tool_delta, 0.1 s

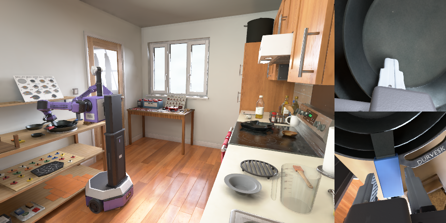R -1017 470 2018, 0 100 0, -66 0 75, 44. L -1193 517 1867, 24 94 24, 96 -19 -20, 0. Base. Camera 574, 0 19 98, 100 0 0

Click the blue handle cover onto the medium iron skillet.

R502501498500500500500 L497499506499500500500 B500500500
